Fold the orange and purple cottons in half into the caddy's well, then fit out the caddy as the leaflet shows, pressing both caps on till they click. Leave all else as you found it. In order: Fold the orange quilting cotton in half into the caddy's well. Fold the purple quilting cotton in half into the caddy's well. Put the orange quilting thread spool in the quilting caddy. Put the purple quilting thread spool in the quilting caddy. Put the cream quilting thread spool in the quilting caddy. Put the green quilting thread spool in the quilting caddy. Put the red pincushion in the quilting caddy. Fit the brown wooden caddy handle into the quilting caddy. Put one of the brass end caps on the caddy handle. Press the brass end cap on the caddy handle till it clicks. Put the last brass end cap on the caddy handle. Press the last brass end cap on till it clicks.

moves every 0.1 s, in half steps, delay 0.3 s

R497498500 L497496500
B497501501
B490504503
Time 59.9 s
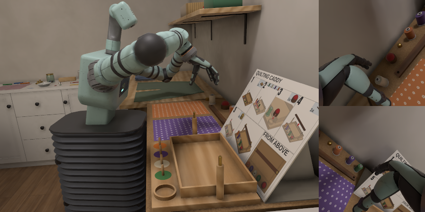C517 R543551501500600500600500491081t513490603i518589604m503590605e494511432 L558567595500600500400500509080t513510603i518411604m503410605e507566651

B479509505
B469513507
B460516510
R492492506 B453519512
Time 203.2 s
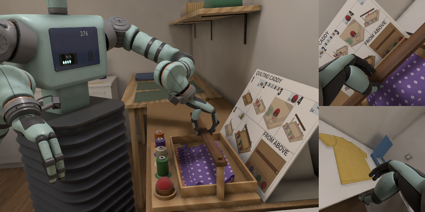C517 R451557352516597480562474426045t513510605i518568605m503568605e376568396 L532575428499600500400499495021t513478604i518444605m503444605e523531501

Li500498500m500498500
Lt500502500i500498500m500497500
L498484501t500504500i500496500m500496500
L499472506t500503500i500496500
L503470522499498498500
L506476544499494498500m500499500
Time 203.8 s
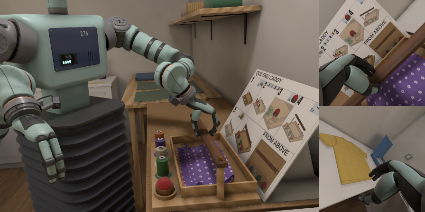C517 R451557352516597480562474426045t513510605i518568605m503568605e376568396 L532575429499600499400499495027t513481604i518441605m503441605e523532501

L512482572500492500500
L516486593501490502500
L519492604501488502500e510492591
L518496607500486500500e503492595
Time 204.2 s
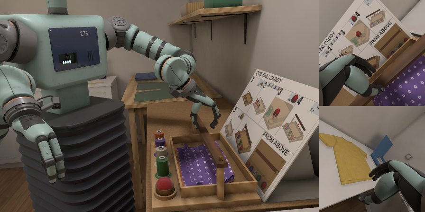C517 R451557352517597480562474426045t513510605i518568605m503568605e376568396 L533569433500600499400500493033t513484604i518438605m503438605e525529505

L518498607500488500500e497486597
L518500607503488500500e491482599
L518502607503488500500
L517504608503488500500t500499500
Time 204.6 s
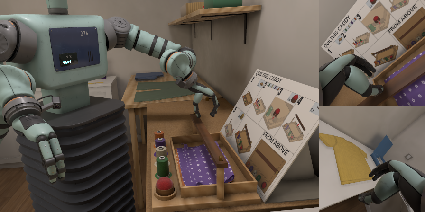C517 R451557352517597480562474426045t513510605i518568605m503568605e376568396 L538568457500600498401500483034t513484604i518437605m503437605e528526531

L518504607502490499500t500500501
L517506605500490500500
L517506605500490500500
L517506605502490499500
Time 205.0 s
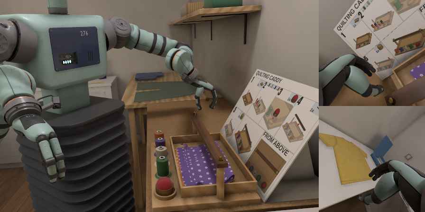C517 R451557352516597480562474426045t513510605i518568605m503568605e376568396 L542569481500600499403500475033t513484604i518437605m503437605e523520553

L517508605503490500500t500500499
L516508603501490502500
L516508603500490500500
L516508603502492499500t500499500
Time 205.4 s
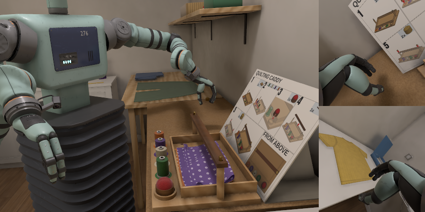C517 R451556352516597480562474426045t513510605i518568605m503568605e376568396 L547571504500600499405500468034t513484605i518437605m503437605e514507571

L516510603502492499500i500501500m500501500
L516510603500492500500
L516510603500492500500
L514512605500492500500
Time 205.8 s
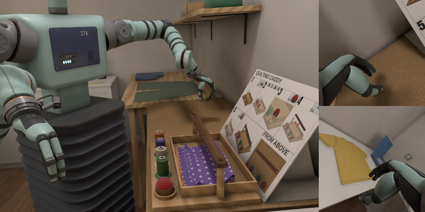C517 R451557352516597480562474426045t513510605i518568605m503568605e376568396 L551574527500600500408500462033t513483604i518437605m503437605e506490579

L515512602500492500500
L515512602500492500500
L516512603502494499500
L514514605502494499500
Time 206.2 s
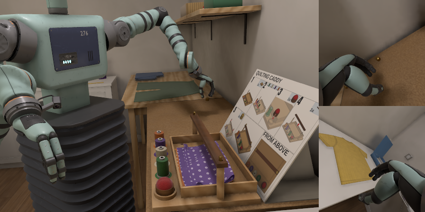C517 R451556352516597480562474426045t513510605i518568605m503568605e376568396 L555577547500600499410500457032t513483604i518438605m503438605e502480579

L513516603500494500500
L515514602500494500500
L515516602502494499500
L514518600502494499500
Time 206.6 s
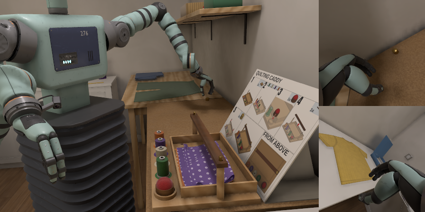C517 R451556352516597480562474426045t513510605i518568605m503568605e376568396 L559581573500600499412499452032t513483604i518438605m503438605e501476579

L514518600
L514518600502496499500
L514520597502494499500
L513522588500494500500
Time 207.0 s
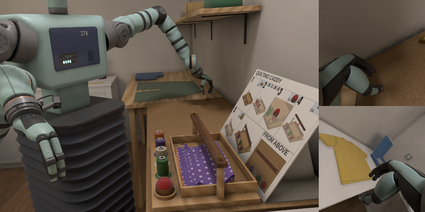C517 R451556352516596480562474426045t513510605i518568605m503568605e376568396 L563585593499600499414499449032t513483604i518438605m503438605e501480581

Re500500500 L507518563e529542485
L510510542502498496500e537526476
L511502529e540522470
L508498514503500500500
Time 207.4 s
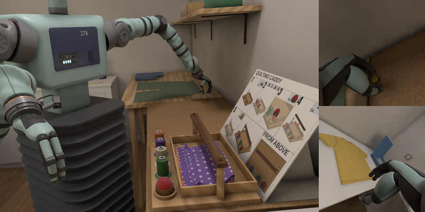C517 R451556352516596480562474426045t513510605i518568605m503568605e376568396 L566591616499600499416499446032t513483604i518438605m503438605e503493582

hold
hold
L496496501
L497500500
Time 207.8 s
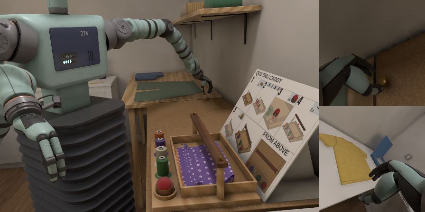C517 R451556352516597480562474426045t513510605i518568605m503568605e376568396 L568592621500600500416500446032t513483604i518438605m503438605e509496577

L500518500
L503534500
L503540500
L502534499
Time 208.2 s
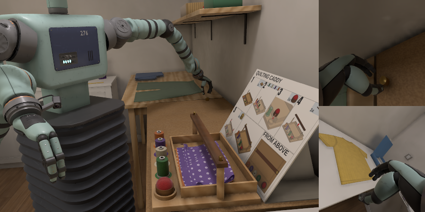C517 R451556352516596480562474426045t513510605i518568605m503568605e376568396 L568593621500600500416500446032t513483604i518438605m503438605e509498577

L498518501
hold
L497496500
Lt500497500i500503500m500503500
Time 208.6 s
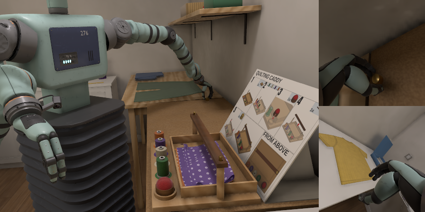C517 R451556352516597480562474426045t513510605i518568605m503568605e376568396 L569601621500600500416500446032t513483604i518438605m503438605e511506575

Lt500495500i500504500m500504500
Li500504500m500504500
Lt500496500i500504500m500505500
Lt500496500i500504500m500504500
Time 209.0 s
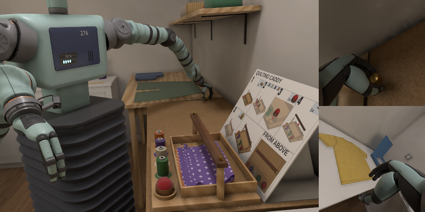C517 R451556352516596480562474426045t513510605i518568605m503568605e376568396 L569602622500600500416500446029t513482604i518440605m503440605e511506575

Lt500496500i500504500m500505500
Lt500496500i500505500m500505500
Lt500501500i500499500m500505500
Li500499500m500505500
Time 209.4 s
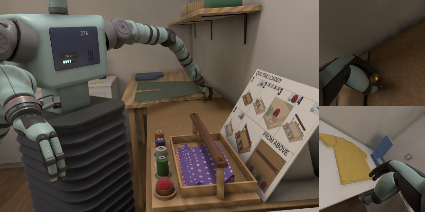C517 R451556352516596480562474426045t513510605i518568605m503568605e376568396 L569602622500600500416500446019t513477605i518444605m503445605e511506575

Lt500495499i500503499m500500499
Lt500489497i499507498m500500499
hold
Lt500493498i500505499
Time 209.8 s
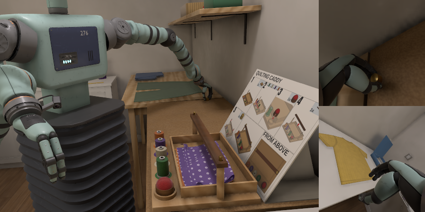C517 R451556352516596480562474426045t513510605i518568605m503568605e376568396 L569602622500600500416500446018t513478605i518445605m503450606e511506575

Lt501493498m501503499
Lt501491498i500506499
Li499507498
Lm500503499
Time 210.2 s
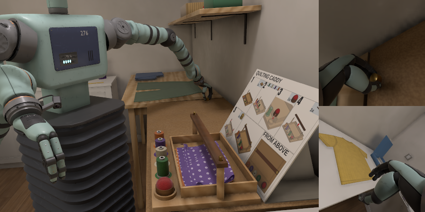C517 R451556352516596480562474426045t513510605i518568605m503568605e376568396 L569602622500600500416500446015t512475604i518446605m503448605e511506575

hold
Lt502490497
L498496497
L497496495m500503499
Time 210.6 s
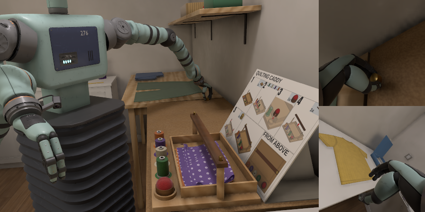C517 R451556352516596480562474426045t513510605i518568605m503568605e376568396 L569602622500600500416500446015t512475604i518446605m504448605e511506575

Li500507498
Lt501490497
Lt501489497i500508498
hold
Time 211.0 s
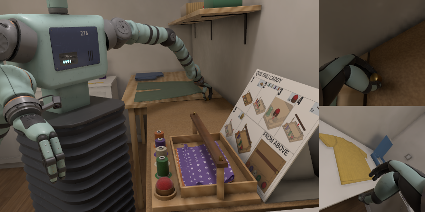C517 R451556352516596480562474426045t513510605i518568605m503568605e376568396 L568602621500600500416500446015t513475604i518446605m503448605e510506575

L494488492500502500500
L490476478500508500500m500504499e471464532
Re504504502 L486480466498512501500t501488497e454470542
Re506504501 L489482466497512500500i499509497m500504498e451484542
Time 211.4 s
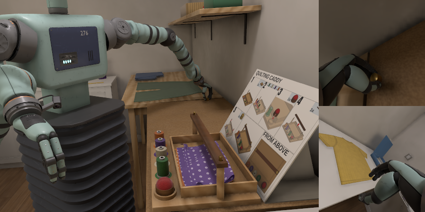C517 R451556352516597480562474426045t513510605i518568605m503568605e376568396 L568601621500600500416500446014t513475604i519446605m503448605e510505576

Re504504502 L492482471499510498500e459492531
L494482475500508497500e470490523
L495488472499508498500e479490515
L495490472499508498500e484490511
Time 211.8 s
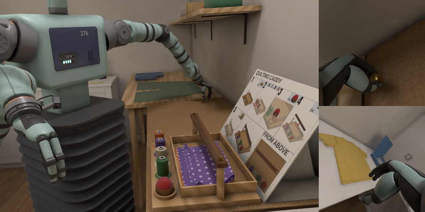C517 R451557352516597480562474426045t513510605i518568605m503568605e376568397 L566599616499600500412499452014t513475604i519446606m503449605e502501583

Re497498502 L493490473500508500500e487490509
Re498502501 L491490472500510500500e489490508
L483484448500518500500
L478476416499526498500
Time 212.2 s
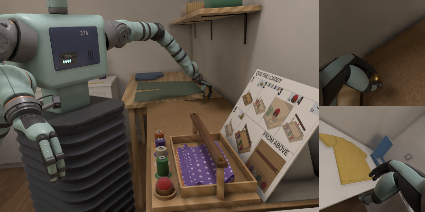C517 R451556352516596479562474426045t513510605i518568605m503568605e376567397 L565596609500600500409500458014t513475605i518447605m503449605e496498587

L475472401499530498500
L474472396498530501500
L474472396498528501500
L472474397498528501500
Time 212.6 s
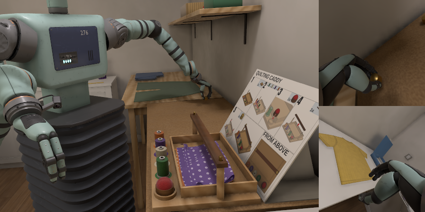C517 R451556352516596479562474426045t513510605i518568605m503568605e376568397 L562593596500600501404500472014t513475605i518447605m503449605e491492590

L472474397498528501500
L473472395498526501500
L472472397497524500500e497492500
L472472397498524501500e490508507
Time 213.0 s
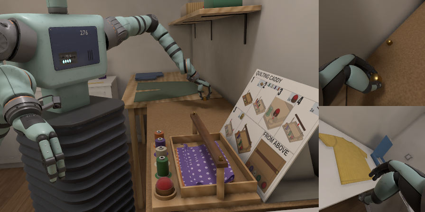C517 R451556352516596479562474426045t513510605i518568605m503568605e376568397 L556588574500600501400500493014t513475605i518447605m503449605e490486589

L472472397498522501500e495516506
L473472399500520500500e509510496
L473472399500520500500e527496483
L474472396498520501500
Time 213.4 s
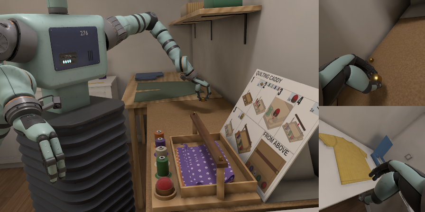C517 R451557352516597480562474426045t513510605i518568605m503568605e376568397 L551583554500600500400500510014t513475605i518447605m503449605e489486590

L472470397498518501500
L475472401498514501500e531526485
L475470401498514501500
L473470399498514501500
